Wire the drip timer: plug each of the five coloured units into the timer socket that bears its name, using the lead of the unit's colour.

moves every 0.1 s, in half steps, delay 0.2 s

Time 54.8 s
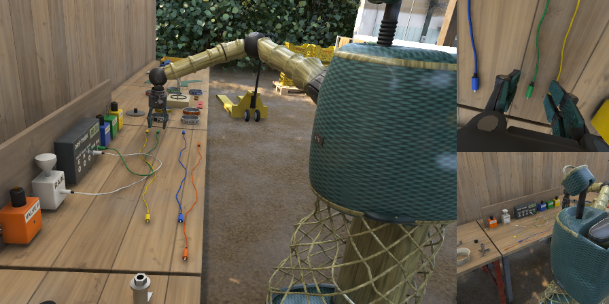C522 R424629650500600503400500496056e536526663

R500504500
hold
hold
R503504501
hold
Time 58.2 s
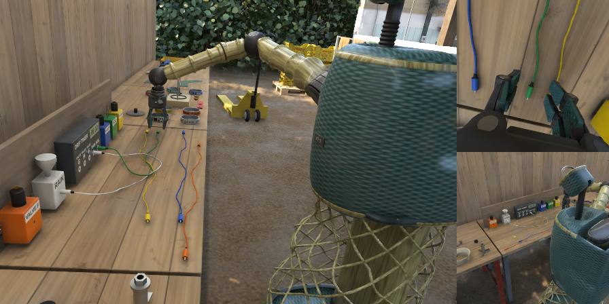C522 R423629650500600503400500496056e536526663

hold
hold
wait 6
R501498497
hold
hold
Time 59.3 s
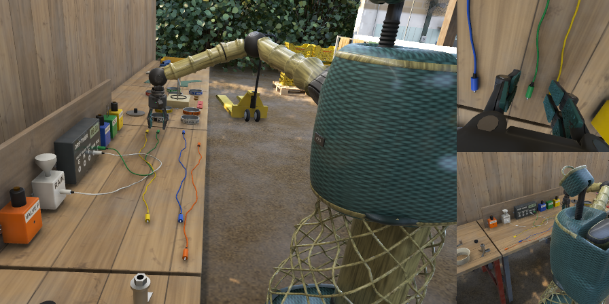C522 R423629650500600503400500496056e536526663

R503498496
hold
hold
R501500497
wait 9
R502510499502500499484
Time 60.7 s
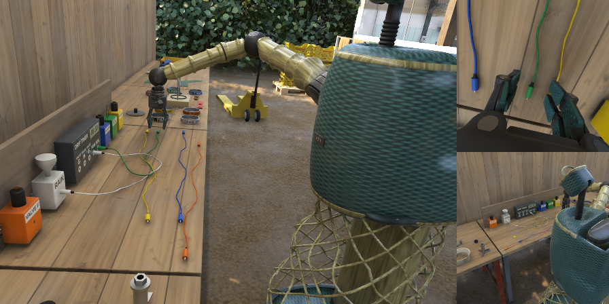C522 R424629650500600503400500496056e536526663

R502522499502500499469
R499530498500500500500
R499534498
R500528500
R502518499
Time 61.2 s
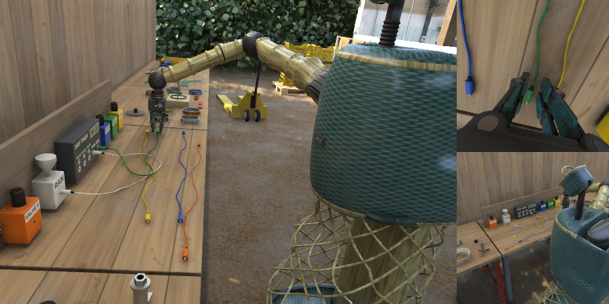C522 R423634650500600503400500496025e534526662

R501510497
R501506497
R502504499
R502504499
R502502499500500500475
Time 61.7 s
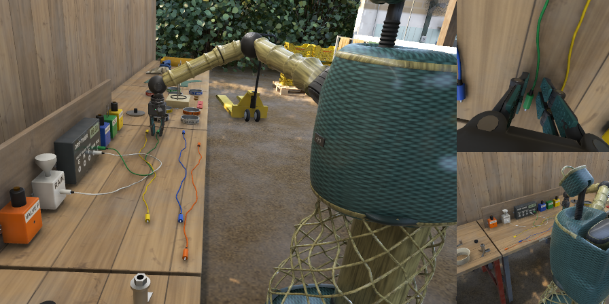C522 R423638650500600503400500496025e532527661

hold
hold
hold
hold
hold
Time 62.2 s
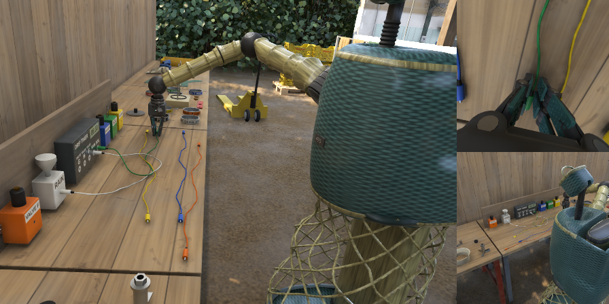C522 R423639650500600503400500496012e531527661

hold
hold
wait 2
R500486500
R499472498500498500500e510502506
R500458496500492500500e515498508
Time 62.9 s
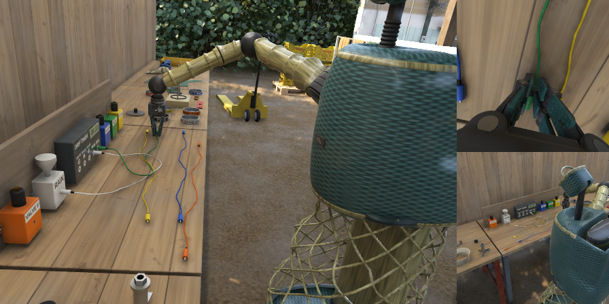C522 R423639650500600503400500496012e531528661

R499452494500482500500e513498507
R494450489500466500500
R493456486500454500500
R488462481500448500500
R488466477502446499500
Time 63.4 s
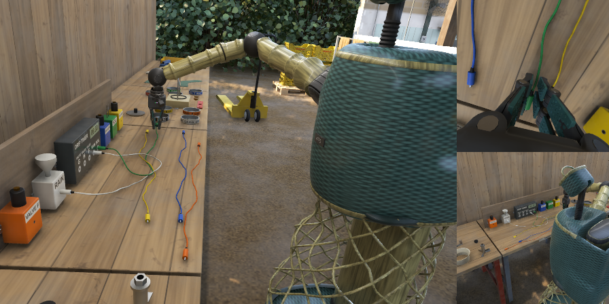C522 R422627649499600503403500476012e535526663

R484472474503446501500e490500494
R483478471501446502500
R482486469500444500500
R478492466500444500500
R479500468500446500500
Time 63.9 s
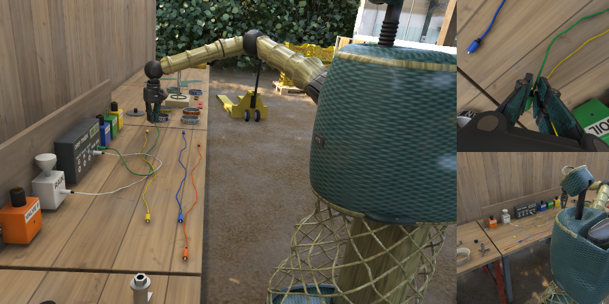C522 R418619643498600502428500431012e532523660

R477502469500446500500e473512487
R474506473500446500500
R474510475498446501500
R468514478498448501500
R466518482500454500500
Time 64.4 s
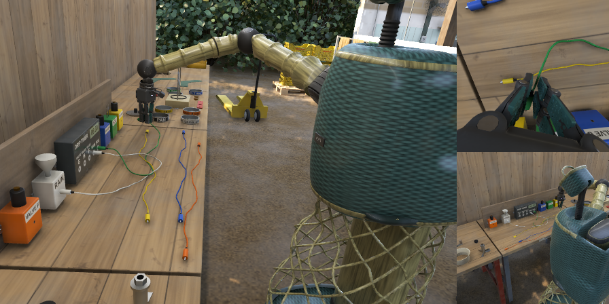C522 R412619635498600501467501405012e526523656

R461524486501466502500
R461528491501480502500
R469526496
R474520498
R484510495e486510490
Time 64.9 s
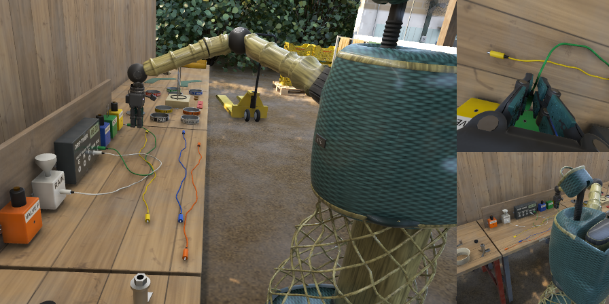C522 R401626629498600500504500400012e513525647

R492504497e494510497
hold
hold
hold
R501498497500498500500
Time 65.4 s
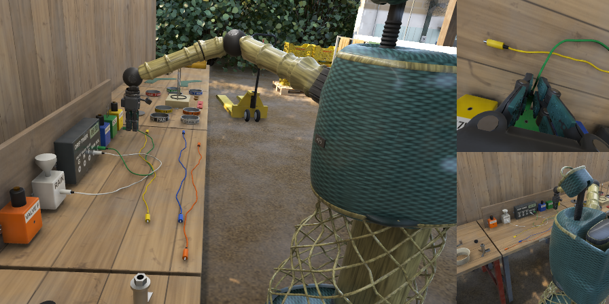C522 R398629629498600500504500400012e511526645

hold
hold
hold
hold
hold
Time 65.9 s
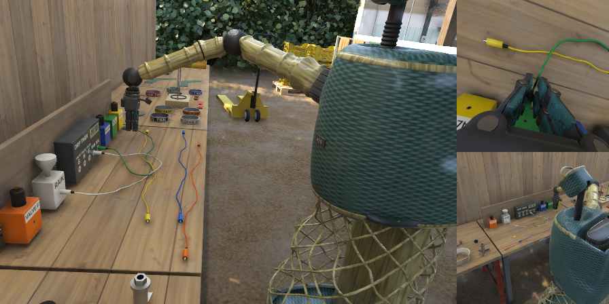C522 R398629629498600500505500400012e511526645

hold
R502496499
hold
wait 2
R491498496
R480498492
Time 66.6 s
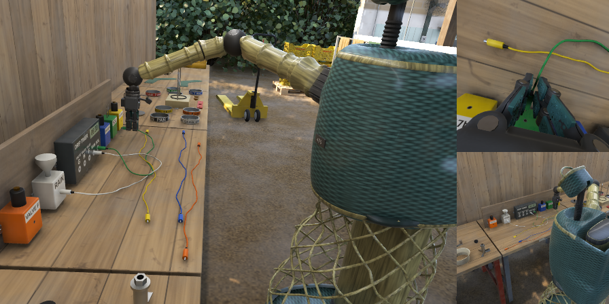C522 R398628629498600500505500400012e511526646

R479496491
R482496491
R486496494
R487498498
R489498497
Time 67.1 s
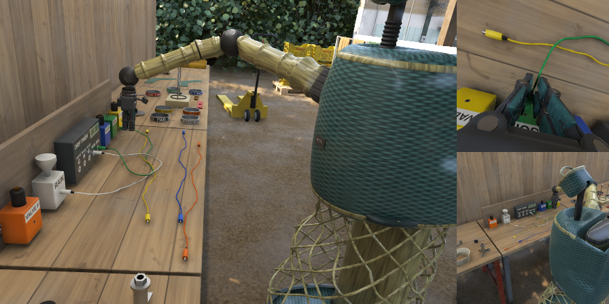C522 R393628627498600500505500400012e506526641

R492498497
R493498499
R490498498
R488498499
R487498500
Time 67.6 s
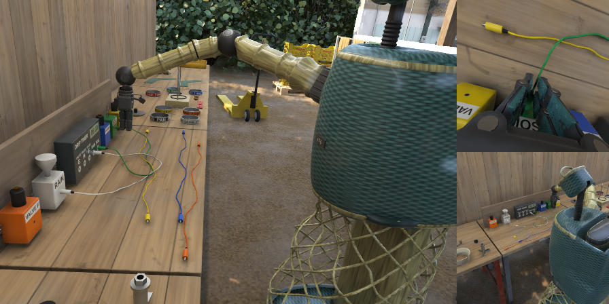C522 R391628627498600500505500400012e504527639

R484498499
R482498500
R486498498
R484498499
hold
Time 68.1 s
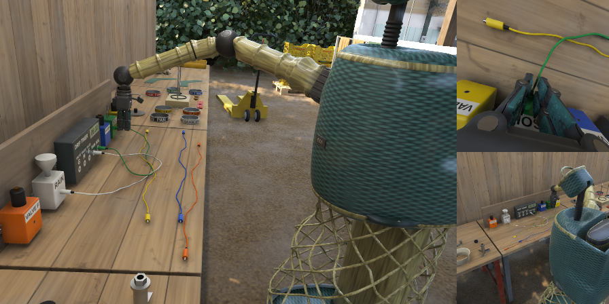C522 R389628627499600500505500400012e502528637

hold
R490496498
R496496497
R500496500
R504496500
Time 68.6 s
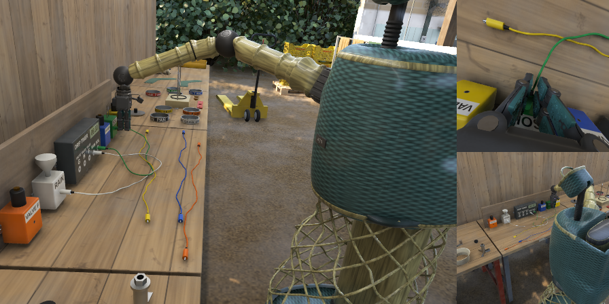C522 R389628627499600500505500400012e502528637

hold
hold
R503496496500500500513
hold
hold
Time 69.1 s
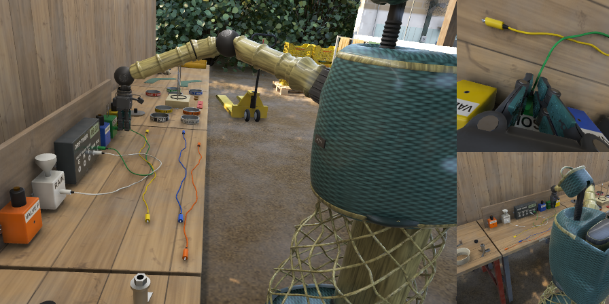C522 R389628627498600500505500400012e503527638

hold
R502496499
R509484500e514498513
R521470496500498500504
R537452481
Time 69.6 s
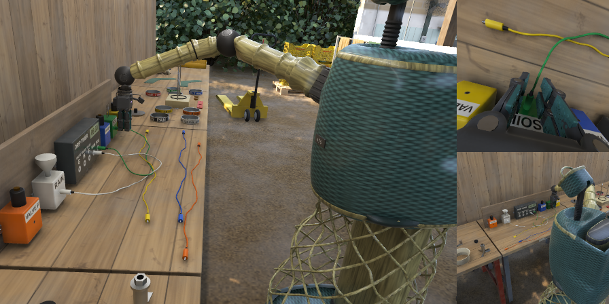C522 R390628627498600500505500400026e504527639

R548444462500498500529
R554452431500494500500
R554468404500488500500e529476517
R546486386500480500500e511484503
R543498379500472500500e495486491
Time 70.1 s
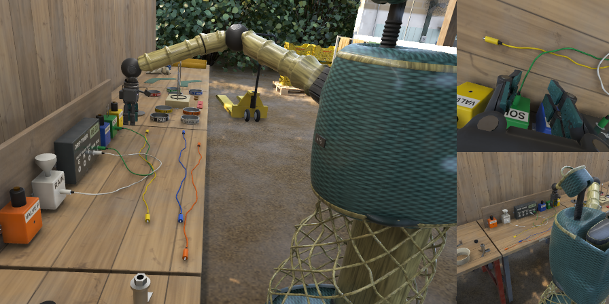C522 R400617619497600500507500400057e513519646

R539502376499462498500e489482483
R540504378497456499500e483488480
R540506378498452501500e479490477
R542506377498450501500e477488474
R542504377498450501500e472488467
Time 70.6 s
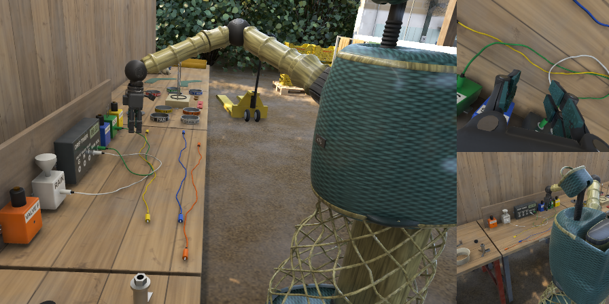C522 R412615588497600499536501407057e513515643

R538502379498450501500e467490463
R538502379497450499500e464490458
R538504379497450499500e462490452
R539506380498450501500e459494447
R540504378498450501500e460492444
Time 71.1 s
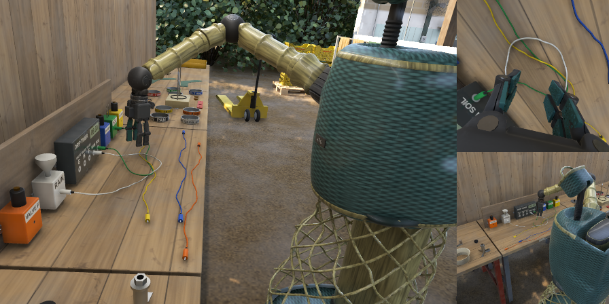C522 R423617554497600497575500434057e505511633

R539504380497450499500e458496441
R541502379497450499500e457496435
R539504380498452501500e458498432
R538506379498452501500e457500426
R537504381497456499500e458502423
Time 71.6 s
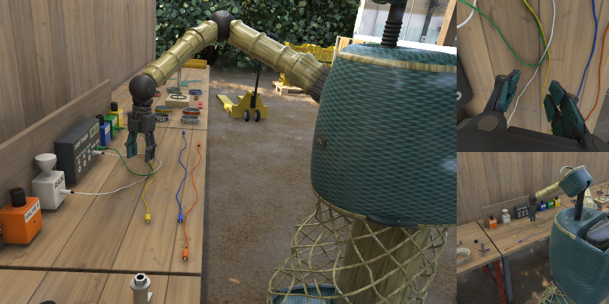C522 R435619518499600495598500480057e491509613

R537504381497462499500e460502419
R538510383498470501500e462504414
R537516386498476501500e465506410
R531522400497486499500e470510416
R525528419499492498500e475514430
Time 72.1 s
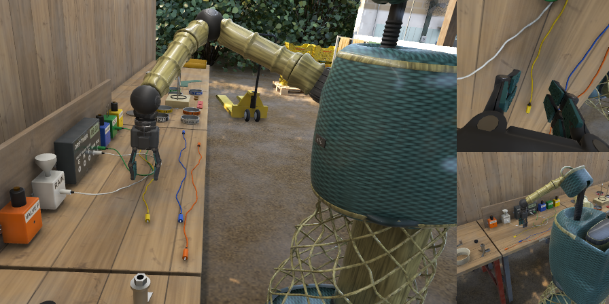C522 R445620488501600494599500514057e482509594

R516528449e481516451
R508528473498500501500e489514474
R503520489e494510489
R501512497e497508499
R500506500
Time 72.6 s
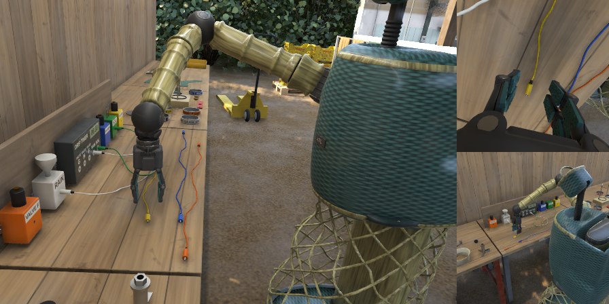C522 R451628469502600494598500522057e476512577

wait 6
R500500500
hold
hold
R498510501500500500483
R496522502500500500469
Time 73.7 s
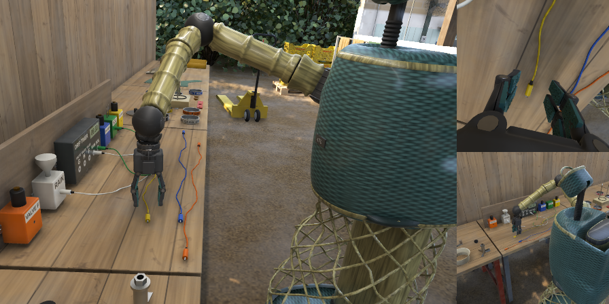C522 R451630469502600493598500522057e475513576

R496532500
R496536500
R500530500
R500520500e495514496
R500510500e497510499
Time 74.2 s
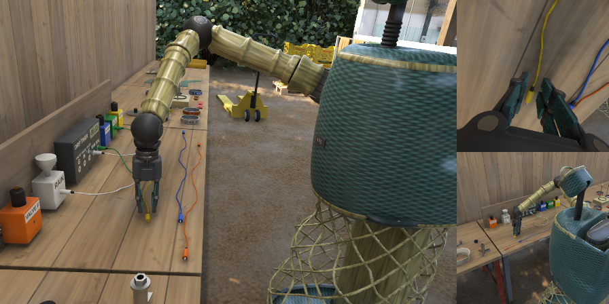C522 R450636469502600493598500522026e474516575

R500506500e498506501
R500504500
hold
R500504500500500500474
hold
